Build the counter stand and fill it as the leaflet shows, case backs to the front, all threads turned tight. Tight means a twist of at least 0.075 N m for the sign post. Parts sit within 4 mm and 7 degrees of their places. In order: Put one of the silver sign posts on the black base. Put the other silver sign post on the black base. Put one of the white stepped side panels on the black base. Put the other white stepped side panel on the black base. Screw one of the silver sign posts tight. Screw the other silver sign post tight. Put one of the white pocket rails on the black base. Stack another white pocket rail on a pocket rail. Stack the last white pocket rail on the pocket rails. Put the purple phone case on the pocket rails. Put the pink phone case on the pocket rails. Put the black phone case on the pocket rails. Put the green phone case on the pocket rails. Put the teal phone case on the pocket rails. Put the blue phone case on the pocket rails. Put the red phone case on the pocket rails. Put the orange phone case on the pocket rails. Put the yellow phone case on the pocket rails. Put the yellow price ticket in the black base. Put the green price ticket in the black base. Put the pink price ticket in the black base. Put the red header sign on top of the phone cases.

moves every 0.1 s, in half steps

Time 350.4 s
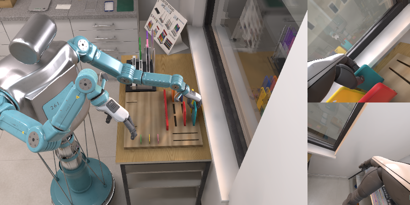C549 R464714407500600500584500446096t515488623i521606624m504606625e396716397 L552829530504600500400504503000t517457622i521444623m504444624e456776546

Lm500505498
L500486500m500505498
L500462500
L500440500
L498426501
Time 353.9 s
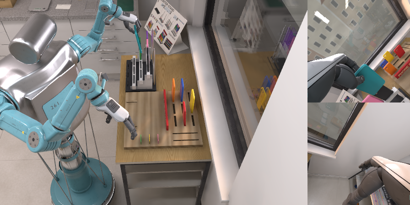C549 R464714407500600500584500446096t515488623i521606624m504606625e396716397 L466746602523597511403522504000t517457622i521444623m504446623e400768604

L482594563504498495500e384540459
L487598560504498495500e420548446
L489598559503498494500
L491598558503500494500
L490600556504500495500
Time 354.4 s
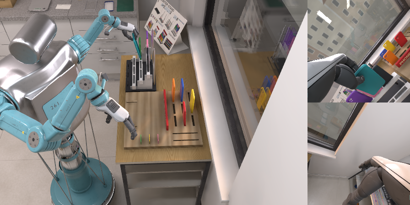C549 R464714407500600500584500446096t515488623i521606624m504606625e396716397 L463769617526595514404526503000t517457622i521444623m504446623e380780591

L490600556504500495500
L491598553e500536454
L491594551503500496500e510532460
L494582538503500496500e508524468
L496562521
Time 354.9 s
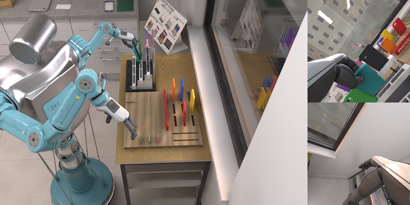C549 R464714407500600500584500446096t515488623i521606624m504606625e396716397 L460796632531594516405530504000t517457622i521444623m504446623e379788580

L498538505
L500516500
hold
hold
hold
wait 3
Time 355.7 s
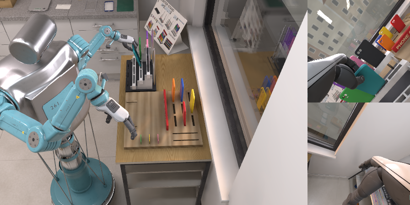C549 R464714407500600500584500446096t515488623i521606624m504606625e396716397 L460801632531594517405530504000t517457622i521444623m504446623e379789578

L499502503503508496500
L499504503503516494500
L498508501503512494500
L498512501
L493510499500500500500
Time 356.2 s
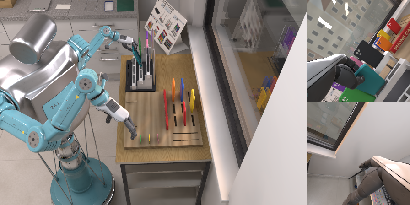C549 R464714407500600500584500446096t515488623i521606624m504606625e396716397 L460803633535592516407534512000t517457622i521444623m504446623e379789578

L488504500499500503500
L499498498500500509500
L515496498499500514500
L526496497499500519500
L526498497499500519500
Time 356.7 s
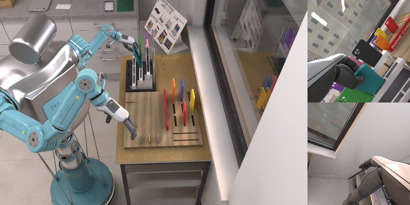C549 R464714407500600500584500446096t515488623i521606624m504606625e396716397 L461803632527595515404525512000t517457622i521444623m504446623e380787582

L525498495501500518500
L522500495500500516500
L523500492499500514500
L521500493498500513500
L514502504493500508500
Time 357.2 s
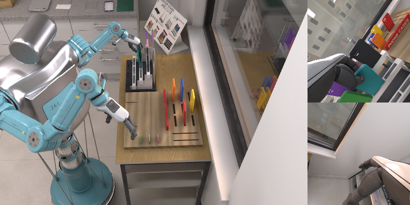C549 R464714407500600500584500446096t515488623i521606624m504606625e396716397 L467803631513598514401511511000t517457622i521444623m504446623e385783589

L507504517489502504500
L501506522485502502500
L501506522484500500500
L504504523484500500500
L503506521486500499500
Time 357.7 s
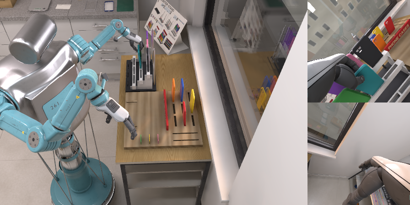C549 R464714407500600500584500446096t515488623i521606624m504606625e396716397 L468805635511599502401511511000t517457622i521444623m504446623e390780594

L499514514494500497500
L495520507502500495500
L497514502
hold
hold
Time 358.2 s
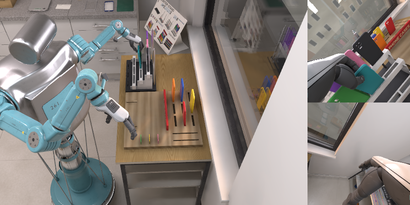C549 R464714407500600500584500446096t515488623i521606624m504606625e396716397 L467808637514599500402513511000t517457622i521444623m504446623e390780593

hold
Lt499500502i499497500m500497500
Lt499498501m501497500
Lt499498501i499497500m501497500
Lt498502502i499497500m501497500
Lt498507502i499497500m500497500
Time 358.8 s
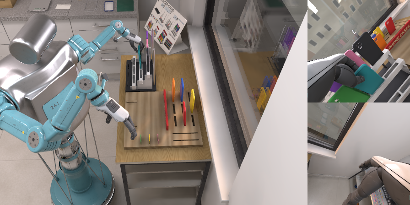C549 R464714407500600500584500446096t515488623i521606624m504606625e396716397 L467808637514599500402513511000t516457623i520441623m505443624e390780593

Lt498509502i500497500m499497500
Lt500504500i501497500m499497500
Lt501500499i501495501m500497499
Li501494501m500496500
Li500494502m500496501
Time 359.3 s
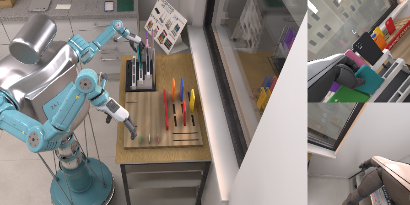C549 R464714407500600500584500446096t515488623i521606624m504606625e396716397 L467808637514599500402513511012t515463624i521434623m504438623e390780593

Li500494501m500495501
Li500494501m500495501
Li500495501m500495501
L498498501500500491500m500495501
L497494499499500478500m500495501
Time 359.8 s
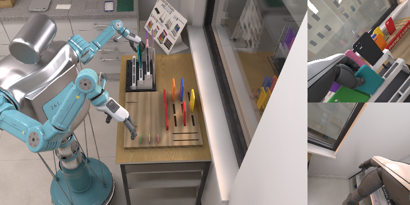C549 R464714407500600500584500446096t515488623i521606624m504606625e396716397 L467807637516599500402516511019t516462624i521426625m504430625e390781593

L496492500500500468500
L496490500501500465500t500499500
L496488500501500465500m500499500
L497488499501500465500m500499500
L500492500500500463500
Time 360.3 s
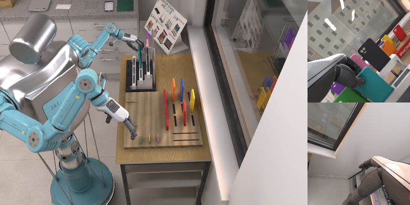C549 R464714407500600500584500446096t515488623i521606624m504606625e396716397 L467804637545590500411544511021t516462624i521425625m504427625e388787585

L507494501502500462500
L512496500501500465500
L516498500500500470500
L516500500500500479500
hold
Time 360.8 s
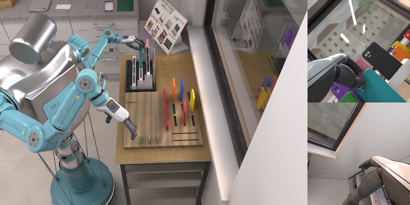C549 R464714407500600500584500446096t515488623i521606624m504606625e396716397 L471803637568573501427567512021t516462624i521425625m504426625e393791579

L499500498
L488498500
L481498499
L481496499
L484494500
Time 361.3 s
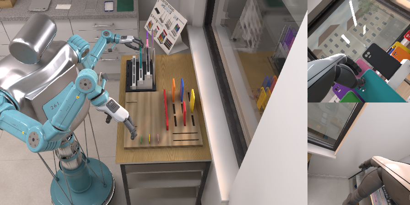C549 R464714407500600500584500446096t515488623i521606624m504606625e396716397 L469802637568573501427568512021t516462624i521425625m504426625e392792578

L489492501
L494486501
L497478499
L497480499
L497490499
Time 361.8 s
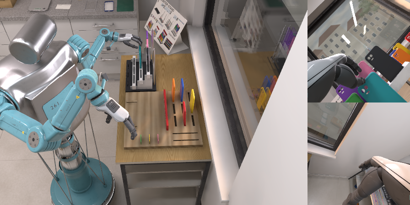C549 R464714407500600500584500446096t515488623i521606624m504606625e396716397 L467798637568573501427568512021t516462624i521425625m504426625e390791579

L500496500
hold
hold
L509478483498500505500t500513500i500507500m500506500
L521454463500498512500e496504493
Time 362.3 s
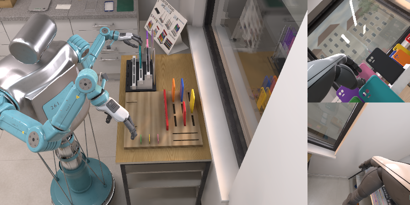C549 R464714408500600500584500446096t515488623i521606624m504606625e396716397 L468795635566575501426566511023t516467624i521429626m504429625e390791579

L534438442499498519500e495502496
L542434427497498524500e497496506
L546432422498498526500e502488520
L548434421499496528500e514482533
L556446419498496529500e531478540
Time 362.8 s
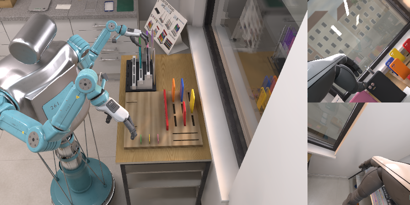C549 R463714407500600500584500446096t515488623i521606624m504606625e396716397 L479778616547588502412547509027t515475624i521432625m504432625e390789582

L567466419497498527500
L577500429497498524500
L582532438497498520500
L584554449498498517500
L581562457499498514500
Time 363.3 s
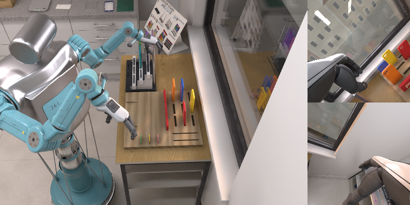C549 R464714407500600500584500446096t515488623i521606624m504606625e396716397 L499784600529596502404528506027t515475624i521432625m504432625e404785588

L581568460499498514500
L581570460498500513500
L582568459498500513500
L582568459499498514500
L582570459499498514500
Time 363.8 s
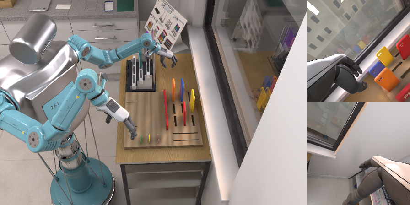C549 R464714407500600500584500446096t515488623i521606624m504606625e396716397 L519802589515599501401515504027t515475624i521432625m504432625e420784586

L581570460498498513500
L581568460498498513500
L577566462498500513500
L562554468499500510500
L544538476499500507500
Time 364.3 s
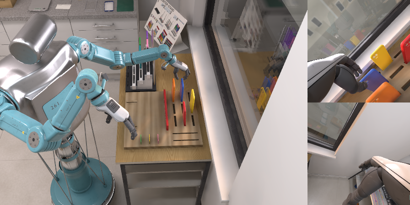C549 R464714407500600500584500446096t515488623i521606624m504606625e396716397 L536817581504600500400504503027t515475624i521432625m504432625e439779578

L524520486
hold
hold
hold
hold
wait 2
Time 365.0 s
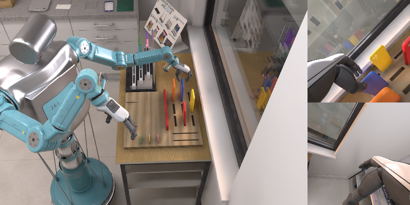C549 R464714407500600500584500446096t515488623i521606624m504606625e396716397 L539819579503600500400503503027t515475624i521432625m504432625e443778576

L497514499
L495526498
L493532499
L493530499
L493530499
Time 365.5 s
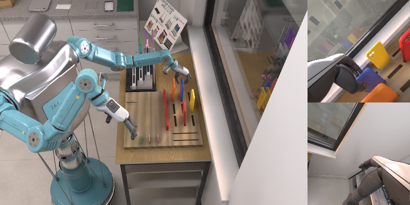C549 R464714407500600500584500446096t515488623i521606624m504606625e396716397 L538825579503600500400503503027t515475624i521432625m504432625e441779575

L493528499
L496516500
hold
hold
L500500500t500495500i501503500m500503500
Lt500493499i501506498
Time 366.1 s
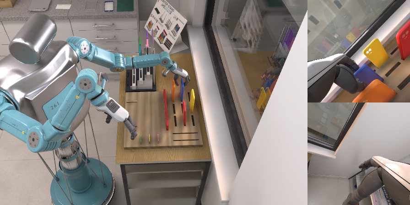C549 R464714407500600500584500446096t515488623i521606624m504606625e396716397 L537829579503600500400503503026t516474624i521433625m504433625e440780574

Lt500490498m500503500
Lt501490498i501506499m500504500
Lt501491498i500506498m500504500
Lt501492498i500506498m500504499
Lt501492498i499506498m500504499
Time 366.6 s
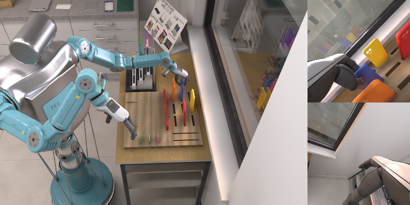C549 R464714407500600500584500446096t515488623i521606624m504606625e396716397 L537829579503600500400503503004t517460622i522443622m504439625e440780574

Lt501493498i499506498m500504499
Lt501493498m500504499
Li500505498m500504499
Lm500504499
Lm500504499
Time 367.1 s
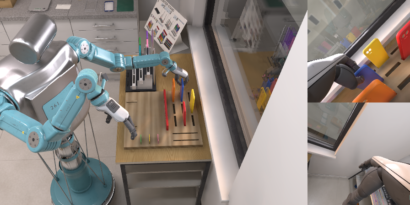C549 R464714407500600500584500446096t515488623i521606624m504606625e396716397 L537829579503600500400503503000t517457621i522444622m504444624e440780574

Lm500504499
L500486500m500505498
L500462500
L498440501501500497500
L494428501502502495500e492498511
